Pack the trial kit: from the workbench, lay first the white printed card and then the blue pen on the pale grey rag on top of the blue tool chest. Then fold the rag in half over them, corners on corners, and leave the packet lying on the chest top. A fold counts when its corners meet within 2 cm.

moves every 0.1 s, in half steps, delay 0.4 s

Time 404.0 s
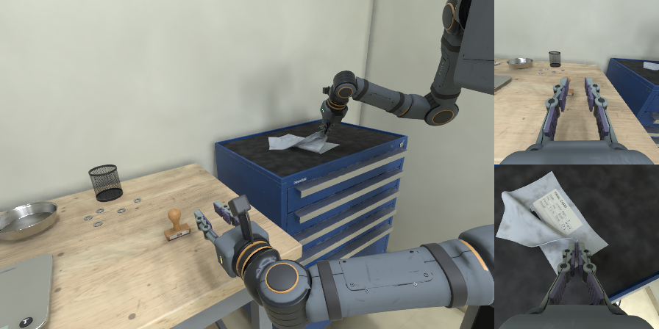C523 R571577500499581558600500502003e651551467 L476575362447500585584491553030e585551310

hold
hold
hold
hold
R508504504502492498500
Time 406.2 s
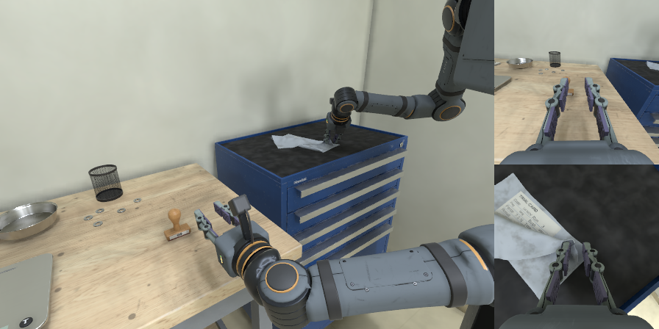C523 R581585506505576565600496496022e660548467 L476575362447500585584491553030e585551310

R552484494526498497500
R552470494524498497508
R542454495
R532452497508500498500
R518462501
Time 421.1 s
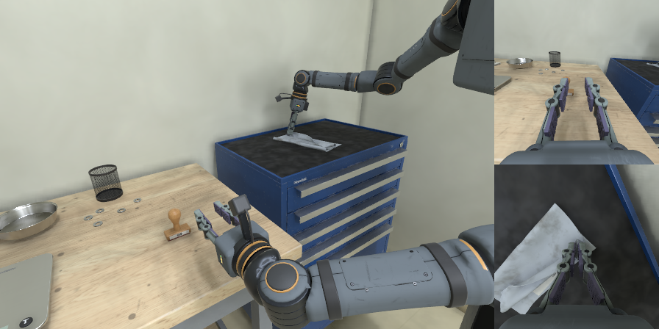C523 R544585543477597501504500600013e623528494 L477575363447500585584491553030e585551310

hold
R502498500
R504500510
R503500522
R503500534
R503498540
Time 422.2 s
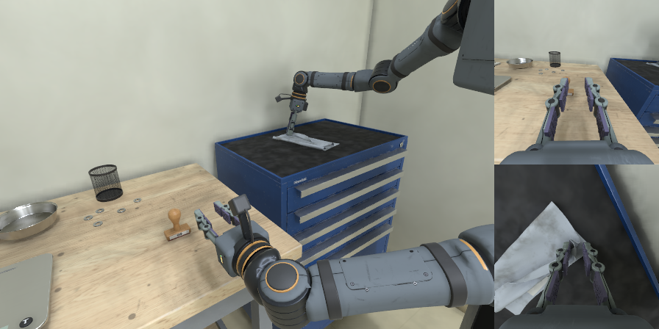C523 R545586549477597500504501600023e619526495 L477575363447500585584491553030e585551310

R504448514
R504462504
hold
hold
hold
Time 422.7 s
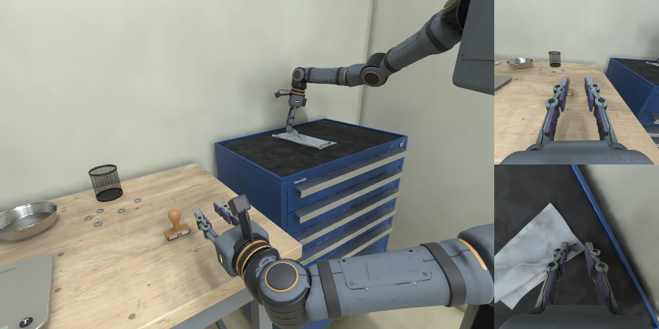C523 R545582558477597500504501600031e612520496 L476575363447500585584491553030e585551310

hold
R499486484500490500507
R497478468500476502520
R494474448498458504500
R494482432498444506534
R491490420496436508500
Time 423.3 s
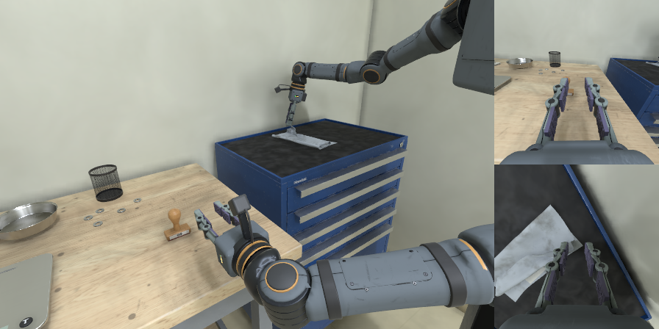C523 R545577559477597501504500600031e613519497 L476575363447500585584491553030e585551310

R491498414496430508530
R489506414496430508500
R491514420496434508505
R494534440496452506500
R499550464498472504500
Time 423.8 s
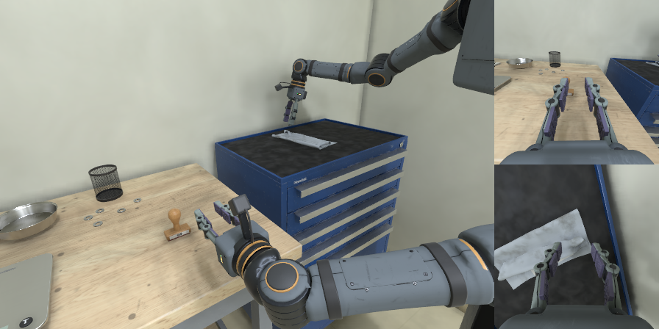C523 R543574547475596492469500595068e618523497 L477575363447500585584491553030e585551310

R503560484498488502500
R506554496
R516534509
R525514519
R535500525
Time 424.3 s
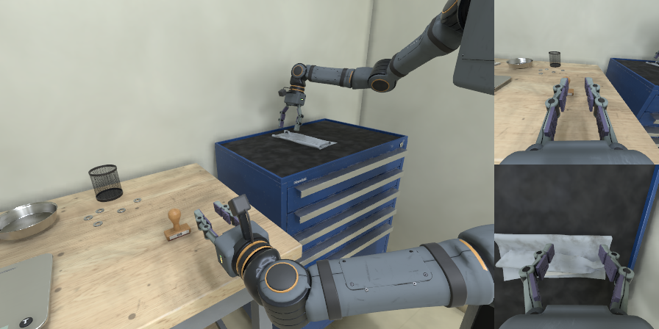C523 R541579534476595480437500577080e619526495 L476575362447500585584491553030e585551310

R537496527
R537496527
R537496527
R535498527
R535496527
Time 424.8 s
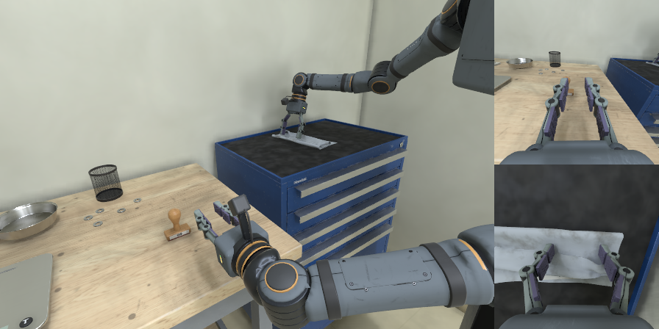C523 R544587536476595479435500576080e619527494 L476575363447500585584491553030e585551310

R535498527
R537496525
R537498525
R537498525
R537496527
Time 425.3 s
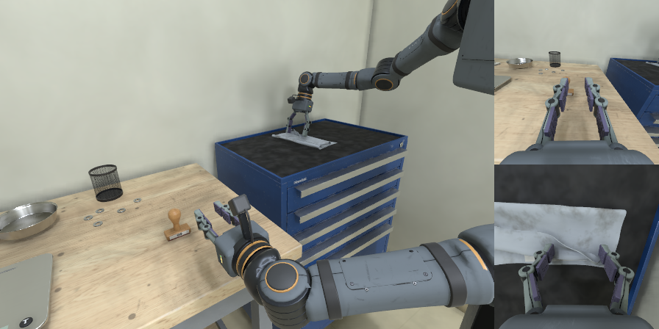C523 R552587543476595479435500576080e623524497 L476575363447500585584491553030e585551310

R535492527
R531472523
R527450519
R520436511
R514438504
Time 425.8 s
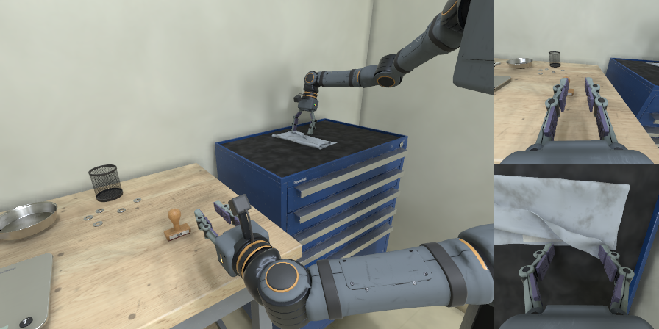C523 R560587549476595479435500576080e626521499 L477575363447500585584491553030e585551310

R508458500
R504478498
hold
hold
hold
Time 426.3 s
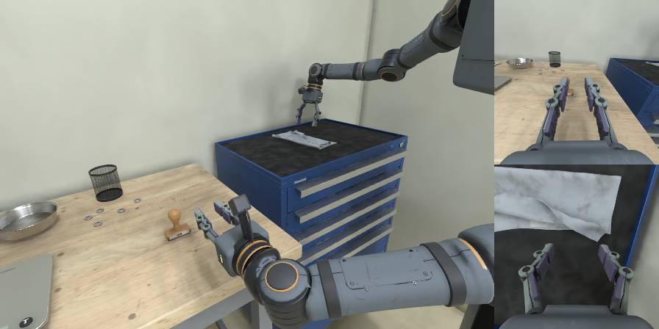C523 R564577553476595480435500576080e631517502 L477575363447500585584491553030e585551310

hold
hold
R504496496
R504496496
hold
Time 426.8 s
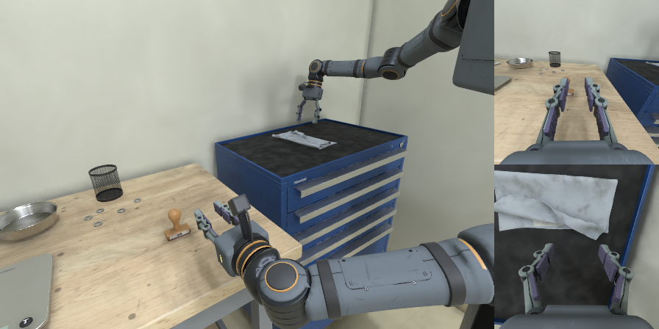C523 R564576553476595479435500576080e630517503 L477575363447500585584491553030e585551310

R502496496
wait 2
R501496476502502498500
R500496452506504494496
R497498420508506490500
R495498396510506488493
R492498374510508486500
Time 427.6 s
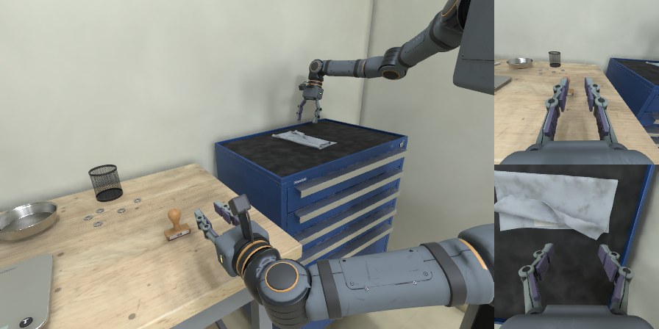C523 R564575553476595480436500576080e631517503 L476575363447500585584491553030e585551310

R491498364510508486497
R491500360508508486500
R492504370508508488500
R495522398502506494500
R500542434498504502500
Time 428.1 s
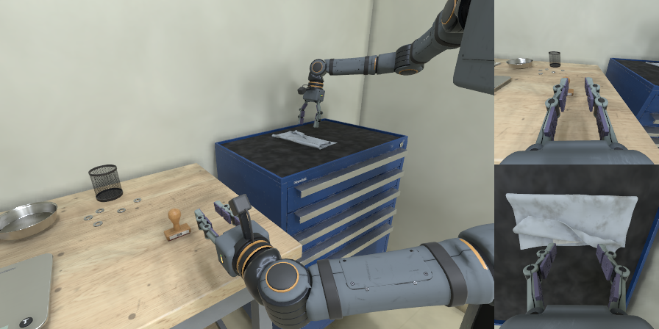C523 R563576534483598488439499579072e644514504 L477575363447500585584491553030e585551310

R503554468492502508500
R508552490492502510500
R518534507498500502500
R527516517506500492500
R535502521511500484500
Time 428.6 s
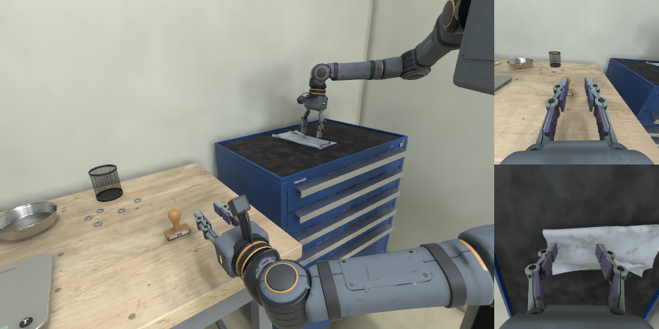C523 R561582512487599492443499582070e648519501 L476575362447500585584491553030e585551310

R537498523513500480500
R539498523513500480500
R539498525515500480500
R541498525515500480500
R541496523515500480500
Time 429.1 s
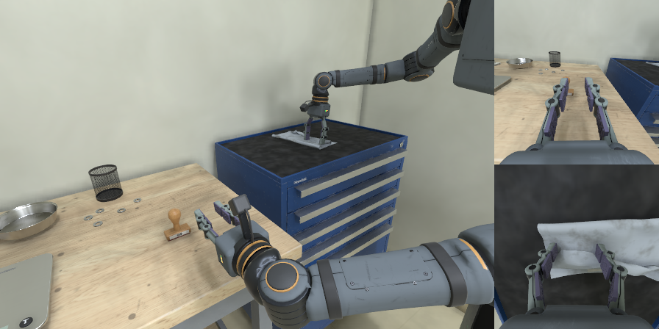C523 R566587515492600495443500582070e649519500 L477575362447500585584491553030e585551310

R539496523515500480500
R539496523515500480500
R539496523513500480500
R539496523513500480500
R539496523513500480500
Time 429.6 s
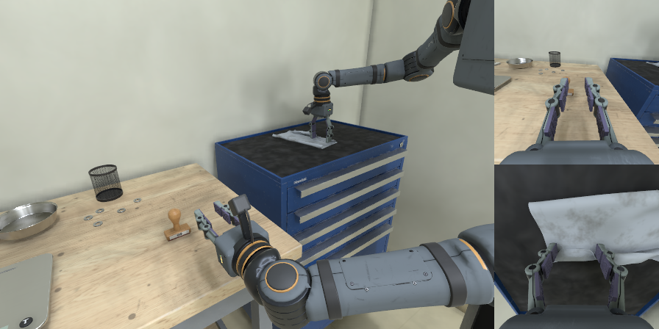C523 R574587520507600505443500582070e649519500 L477575363447500585584491553030e585551310

R539494523515500480500
R531478517513500482500
R522462511510500486500
R512444504510500488500
R508442500508500488500
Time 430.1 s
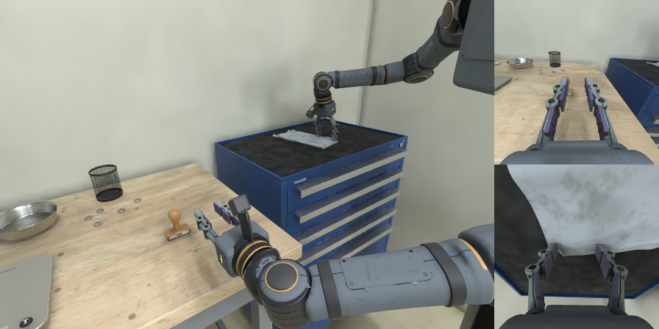C523 R582586526521597514443500582070e649521499 L477575363447500585584491553030e585551310

R504456498
R502476498
hold
hold
R504498498
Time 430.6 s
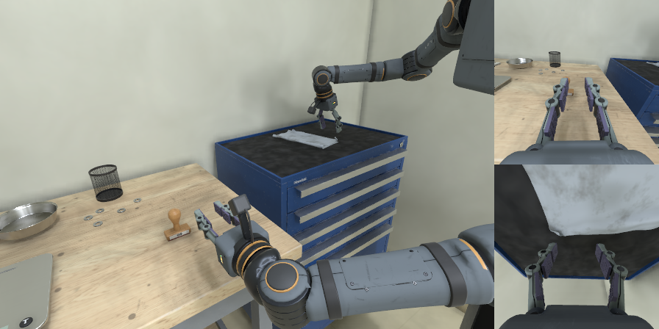C523 R585577528530593521443500582070e648519501 L477575363447500585584491553030e585551310

R502496498500500500496
R488486500492492504500
R472476501484484509489
R452462504469472515500
R438454504459462521494
R436452502451454524500
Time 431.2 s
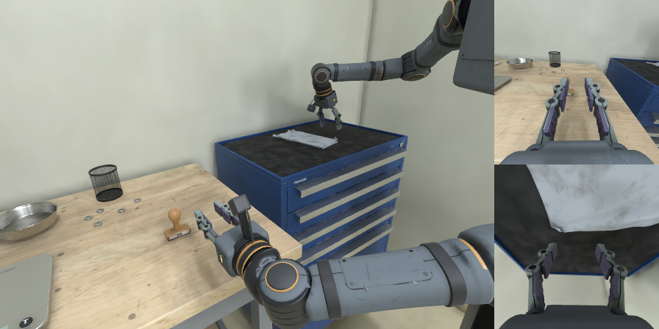C523 R585576528530593521443500582070e647519501 L477575363447500585584491553030e585551310

R442458496449450526492
R460472491449450526500
R476486485449450526491
R495504480451450526500
R511520474449450528491
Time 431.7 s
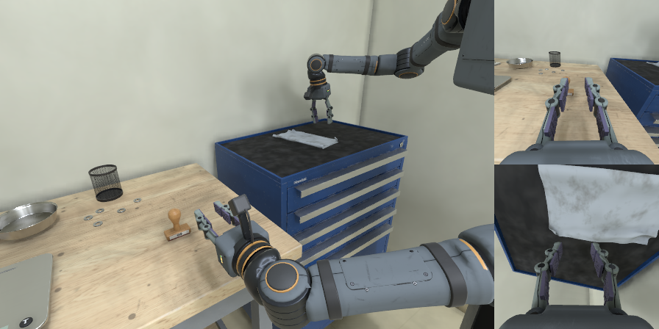C523 R573568529515599500424512564051e641516503 L476575363447500585584491553030e585551310

R531538469449452528500
R549552468449454528495
R553564470455462525500
R549570476465472519500
R531568483480484509500
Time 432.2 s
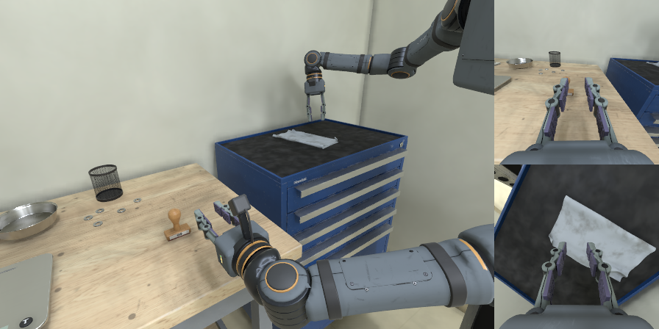C523 R569568525502594465404512526032e638517503 L477575363447500585584491553030e585551310

R518558491492492504500
R518534495
R530514495
R542500497
R546496498
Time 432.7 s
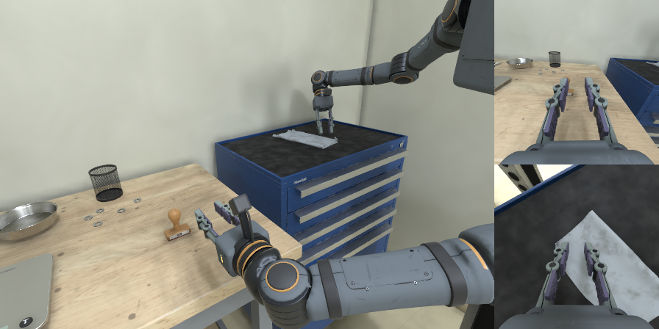C523 R578582520500580441400500501029e637523499 L477575363447500585584491553030e585551310

R546496500
R542496497
R528498497
hold
R504496496
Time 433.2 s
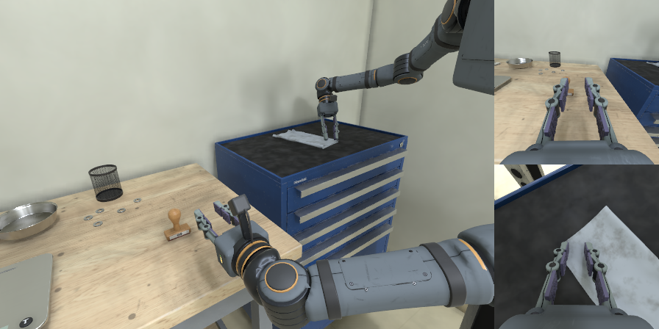C523 R584586520500581441400500501029e643521500 L477575363447500585584491553030e585551310

hold
hold
hold
R504498498500500504500
R502498498500500508500
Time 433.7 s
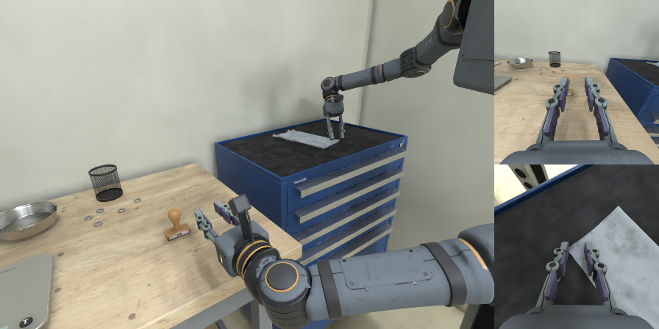C523 R589586520500580441400500501029e648516502 L477575363447500585584491553030e584551310

R502502498
R502506498
R502512498500500502500
R502512496
R502498498
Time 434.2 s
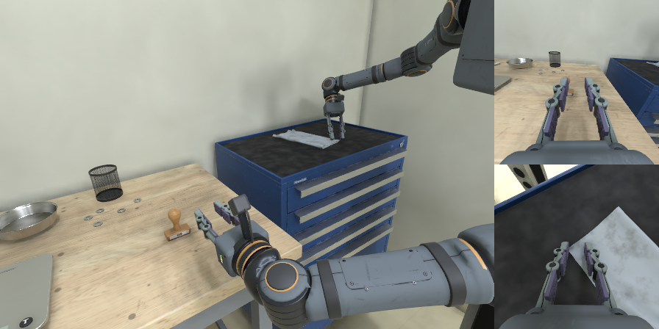C523 R589586520498580441400497501029e649515503 L477575363447500585584491553030e585551310

hold
hold
hold
hold
hold
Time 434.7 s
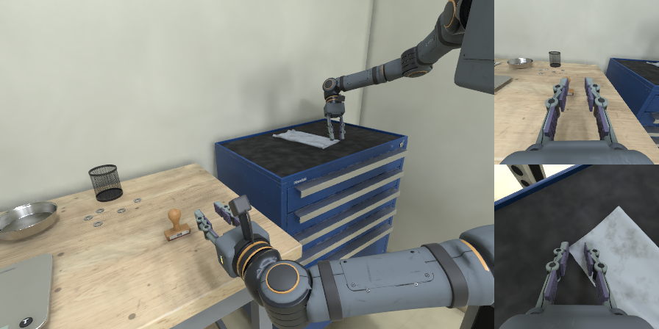C523 R589587520497580440400497500029e649516502 L477575362447500585584491553030e584551310

R502500498500500500500
R502502498500500500490
R502502498500500500490
R502502498500500500490
hold
hold
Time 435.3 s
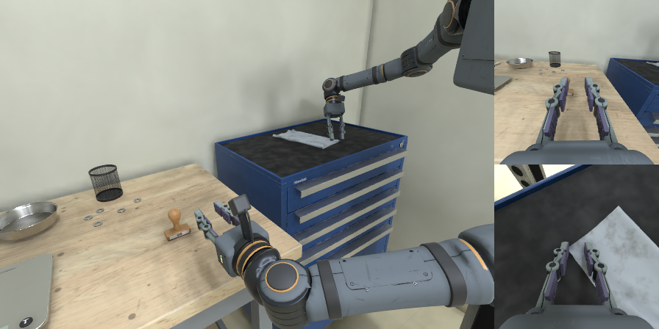C523 R589587520497580440400497500029e649516502 L477575362447500585584491553030e585551310

hold
hold
hold
R500500496
R500492496
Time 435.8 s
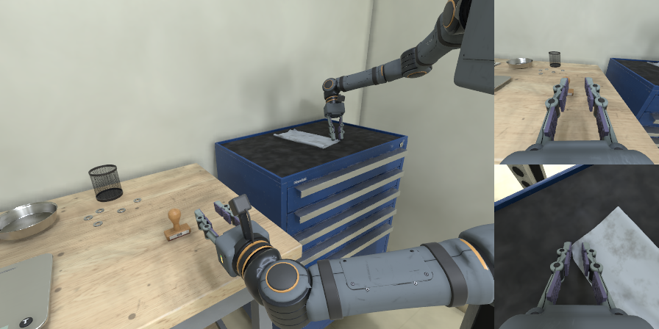C523 R590587520497580440400497500019e648516502 L477575362447500585584491553030e584551310

R500480498
R502456498
R502436498
R504446496500500500503
R504468496
